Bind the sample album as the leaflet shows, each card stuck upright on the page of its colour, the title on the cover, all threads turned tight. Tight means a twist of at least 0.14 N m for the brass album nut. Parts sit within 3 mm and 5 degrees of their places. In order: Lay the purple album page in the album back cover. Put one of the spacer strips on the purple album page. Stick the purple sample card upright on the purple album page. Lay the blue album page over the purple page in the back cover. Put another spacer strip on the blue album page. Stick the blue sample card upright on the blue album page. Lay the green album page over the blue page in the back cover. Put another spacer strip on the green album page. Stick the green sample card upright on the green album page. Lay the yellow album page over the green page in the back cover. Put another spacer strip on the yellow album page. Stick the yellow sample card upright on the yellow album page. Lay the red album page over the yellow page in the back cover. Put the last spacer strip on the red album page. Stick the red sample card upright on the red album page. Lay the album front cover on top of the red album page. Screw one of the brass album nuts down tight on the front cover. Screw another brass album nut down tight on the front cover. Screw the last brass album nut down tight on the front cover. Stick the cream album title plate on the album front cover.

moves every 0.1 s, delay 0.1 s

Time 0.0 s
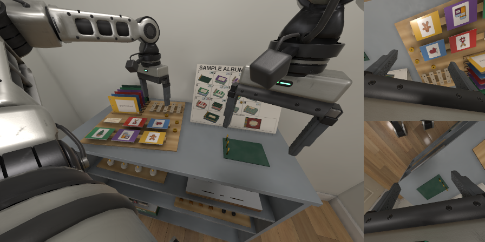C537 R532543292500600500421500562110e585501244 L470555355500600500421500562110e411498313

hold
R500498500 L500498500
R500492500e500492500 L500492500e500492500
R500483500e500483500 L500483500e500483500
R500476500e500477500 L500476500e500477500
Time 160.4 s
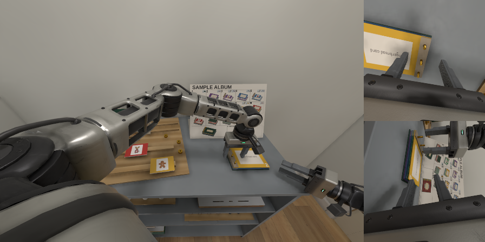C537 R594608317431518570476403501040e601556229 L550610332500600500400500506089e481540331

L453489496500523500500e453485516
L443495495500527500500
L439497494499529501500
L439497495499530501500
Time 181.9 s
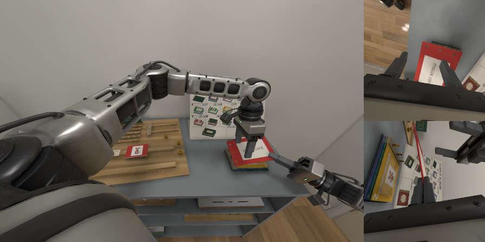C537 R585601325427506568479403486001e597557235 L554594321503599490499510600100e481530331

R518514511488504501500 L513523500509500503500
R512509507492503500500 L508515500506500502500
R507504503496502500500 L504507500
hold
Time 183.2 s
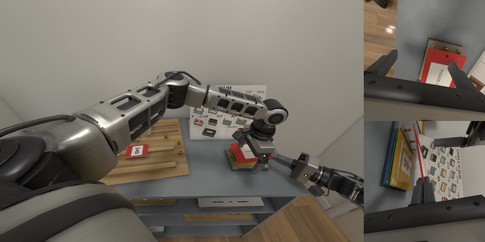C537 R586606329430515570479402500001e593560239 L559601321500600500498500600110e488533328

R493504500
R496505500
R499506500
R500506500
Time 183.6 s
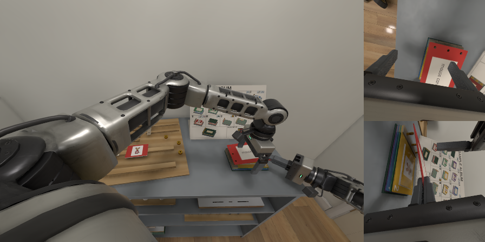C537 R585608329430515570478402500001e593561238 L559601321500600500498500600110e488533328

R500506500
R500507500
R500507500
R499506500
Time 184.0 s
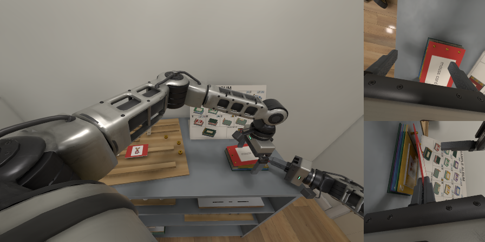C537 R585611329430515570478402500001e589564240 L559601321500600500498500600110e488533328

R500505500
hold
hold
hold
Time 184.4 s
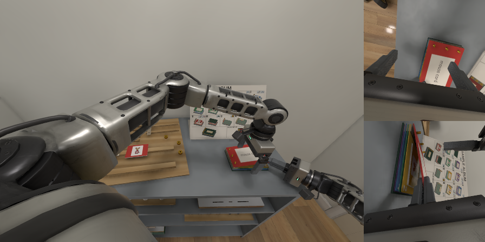C537 R585612329430515570478402500001e587566241 L559601321500600500498500600110e488533328

R500500500500500500535 L495500503500498500460
L488499507500495500460e488495505
L476497514500490500460e477492511
L465495520500486500460
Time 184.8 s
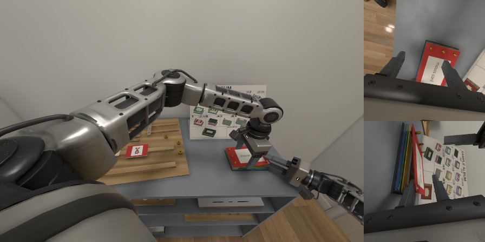C537 R585612329430515570478402500036e587566241 L553601324500600500490500600070e483531330

L455495526500482500464
L450495529500480500500
R502500499 L448494530500479500500e449493510
R505500496 L448494530500479501500
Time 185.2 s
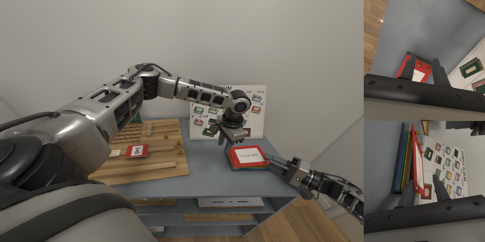C537 R585612329430515570478402500036e587566241 L533598335500600500463500593034e462529336

R509500493 L448495529500479501500
R512499490 L448496530500479500500
R514500488 L448498530500478500500
R515499487 L448499530500478501500e456499493
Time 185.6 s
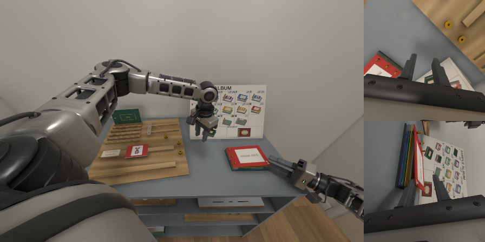C537 R590612325430515570478402500036e589566239 L511597348500600500436500577034e441528336

R513497484 L448501530500479501500
R510494482 L448502530500479500500
R506492484 L447503530500479500500
R502494488 L447502530500479500500
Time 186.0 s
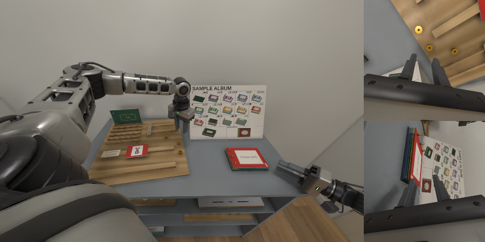C537 R594610318430515570478402500036e598561232 L489597361500600500415500553034e424530331

R501496494 L448503530500479501500e474500487
L448503530500479501500
L449502531501479500500
L448503531501479500500
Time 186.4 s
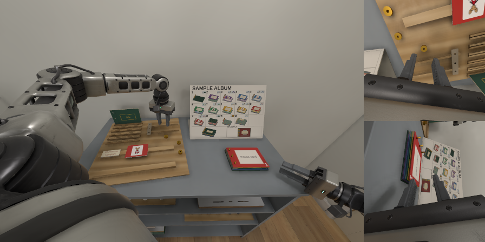C537 R594609317430515570478402500036e600559229 L466598374500600500403500524034e414530326

L448503530500479500500
L452506528500479501500
L467516519500481501500
L484526509500485501500
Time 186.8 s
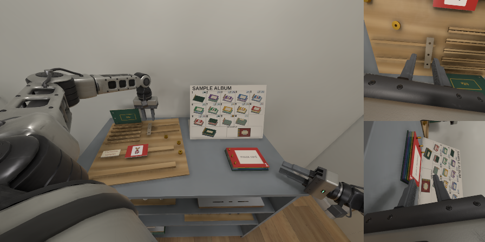C537 R594609317430515570478402500036e600559229 L447603385500600499400500491034e412532324

L495520503501491500500
hold
L500500500
hold
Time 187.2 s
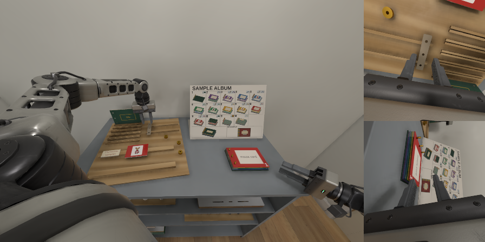C537 R594609317430515570478402500036e600559229 L446607386500600500401500486034e412533325

hold
L501503500
L500506500
L500513500
L500518501e506501505
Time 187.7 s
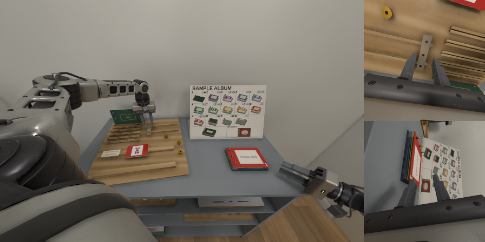C537 R594609317430515570478402500036e600559229 L446611386500600500401500486034e413534325

L500521501
L500521501500501500500
L500519500
L500514500
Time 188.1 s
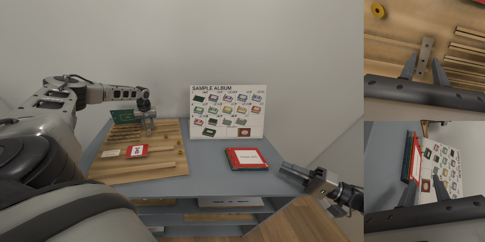C537 R594609317430515570478402500036e600559229 L446619386500600500401500487034e416536327

L500508500
L500505500
hold
hold
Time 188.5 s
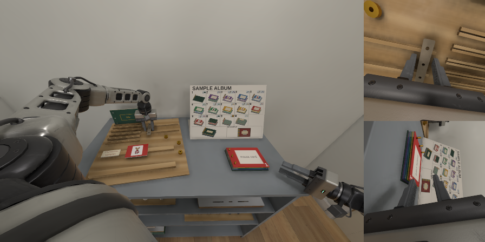C537 R594609317430515570478402500036e600559229 L446621386500600500401500487034e416537327

L500500500500500500485
hold
hold
hold
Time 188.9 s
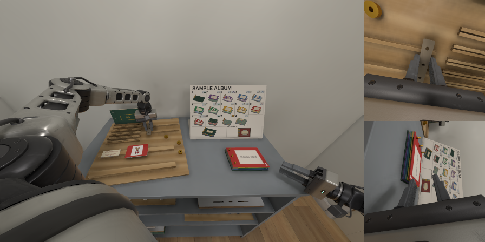C537 R594609317430515570478402500036e600559229 L446621386500600500401500487022e416537327

hold
L500500500500500500496
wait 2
L500493500
L501485499
L506477497
L513472493
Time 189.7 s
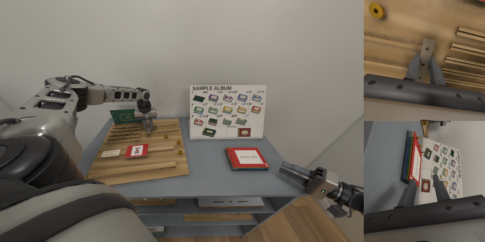C537 R594609317430515570478402500036e600559229 L448614385500600500401500487022e414535326

L528474486500501500500
L541481479
L550486475499502500500e509494506
L552488473499502500500e516493507
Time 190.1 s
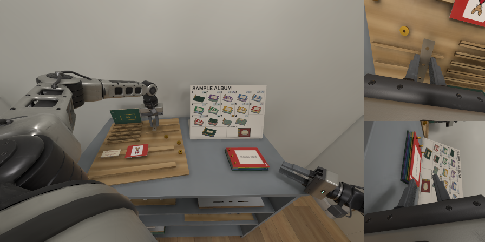C537 R594609317430515570478402500036e600559229 L465606376500600500401500489022e415533327

L553492472500502500500e519494510
L553495473500502500500e523495511
L553498473
L553499472500502500500
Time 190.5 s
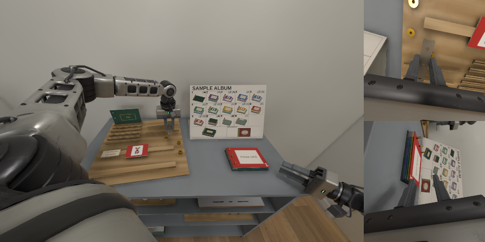C537 R594609317430515570478402500036e600559229 L488604364499600500400499491022e425530331

L553500472
L553501473500502499500
L554502473e542499509
L554502473500502500500e546499507
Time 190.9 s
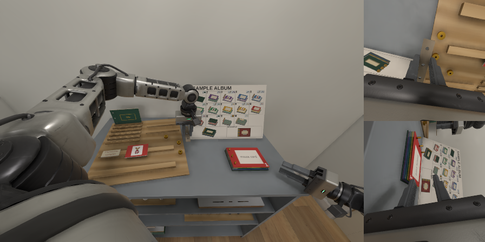C537 R594609317430515570478402500036e600559229 L508604354500600500400500494022e441530336

L553504473500502500500e547501504
L552507473e548505501
L551510473500502499500e548508498
L550512474e548508494
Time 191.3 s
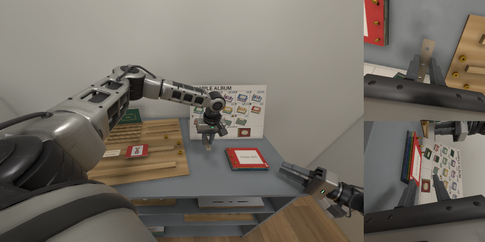C537 R594609317430515570478402500036e600559229 L533608341499600500400499497022e461532336

L543512477500502500500
L535510482
L524508488
L515504493500501499500
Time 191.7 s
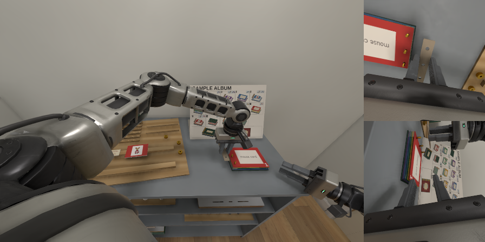C537 R594609317430515570478402500036e600559229 L545611335499600500400499498022e477535333

L507502496
hold
hold
hold
L502500501
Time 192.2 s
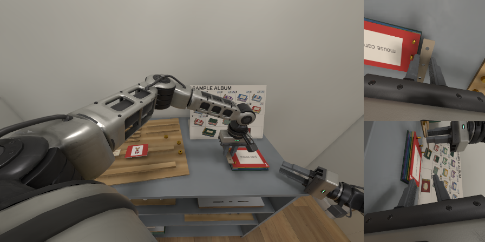C537 R594609317430515570478402500036e600559229 L547612333500600500400500499022e478536332

L504501501
L509502500
L512503500
L514504500
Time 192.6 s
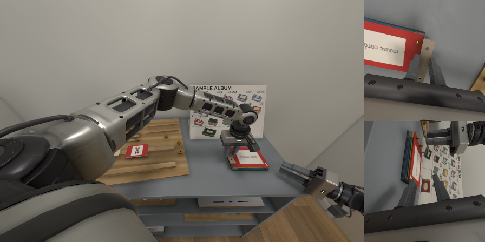C537 R594609317430515570478402500036e600559229 L551613334500600500400500499022e482537331

L513505500
L509505500
L503504500
hold
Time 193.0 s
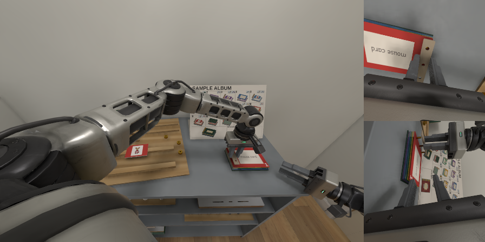C537 R594609317430515570478402500036e600559229 L554615334500600500400500499022e485539329

hold
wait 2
L501500500
L501501500
L501503500
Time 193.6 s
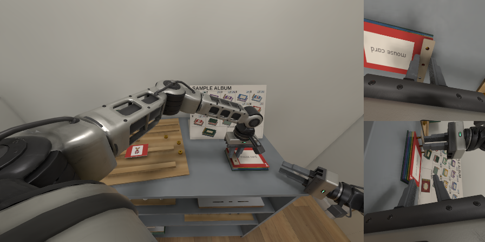C537 R594609317430515570478402500036e600559229 L554615334500600500400500499022e485539329

L500505500501500499500
L500506500
L500506500500500500500
L500505500
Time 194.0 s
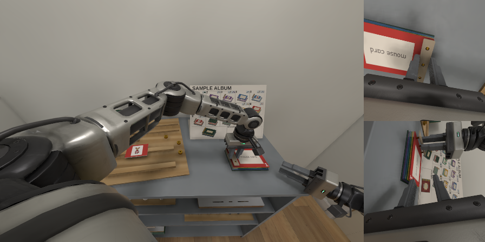C537 R594609317430515570478402500036e600559229 L554617334500600501400501499022e486540329

L500505499
L500505500
L500505500
hold
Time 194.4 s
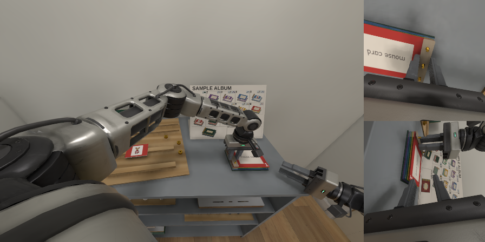C537 R594609317430515570478402500036e600559229 L554619334500600500400500499022e486542328

L500501500
hold
hold
L500500500500500500510
hold
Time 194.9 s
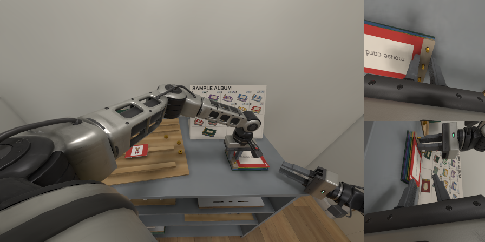C537 R594609317430515570478402500036e600559229 L554620334500600500400500499022e486542328

hold
hold
L500496500
L500489500e501489501
L495481501500502500540e492486505
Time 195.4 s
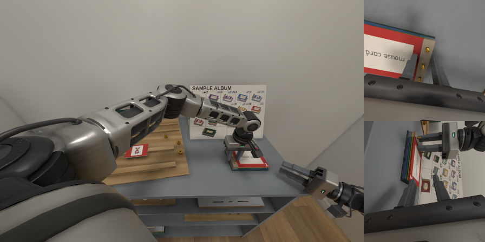C537 R594609317430515570478402500036e600559230 L554619333500600500400500499032e486540328

Re501497501 L485475501500505500540e483484509
L470476503500509500530e469483514
L455481505500515500500
L444488506499518500500
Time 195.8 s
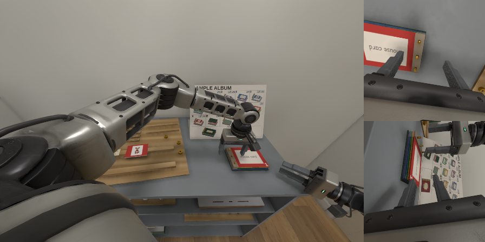C537 R594610317430515570478402500036e599559231 L543609335501600501401501512092e473534334

L441490506499519501500
L441489506500519501500
L441490506500520501500
L440491506499520501500e443492495
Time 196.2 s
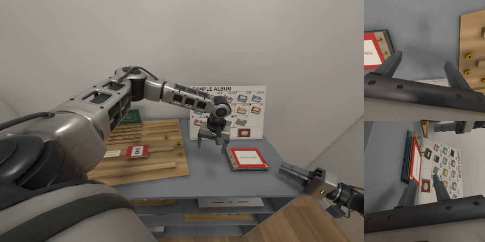C537 R594610317430515570478402500036e599559230 L521605337501600501407500536092e448531337

L440493506499519501500
L441494505500519500500
L440496506500519500500
L440497506500519501500
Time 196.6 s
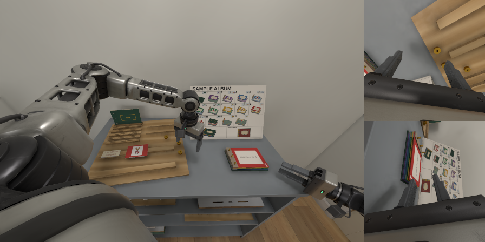C537 R594609317430515570478402500036e599559230 L495602339501600501421500561092e422530330

L440497506499519501500
L441498506499520501500
L440498506500520501500
L440498506500519501500
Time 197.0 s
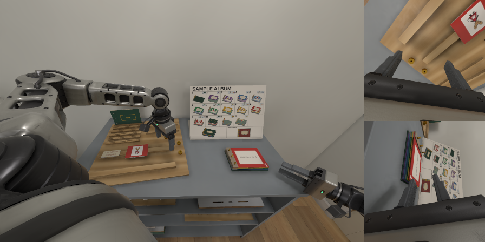C537 R594609317430515570478402500036e599559230 L467601343500600500444500583092e401533316

L441498506500519500500e464512457
L441498506500520500500e470514457
L441499506500520501500
L453507505500518501500
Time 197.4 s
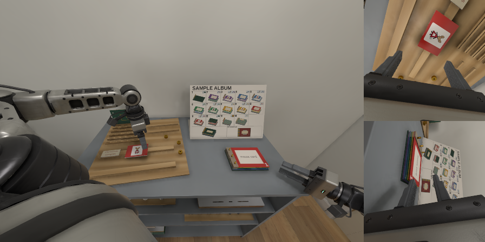C537 R594609317430515570478402500036e600558230 L442599345500600500470500595092e387537298

L472521503500516501500
L489523501500512501500
L497513500
hold
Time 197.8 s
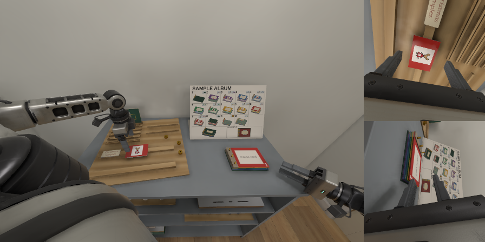C537 R594609317430515570478402500036e600558230 L434606346499600500486500599092e385537294

L500500500500500500500
hold
hold
L501502501
L501506501
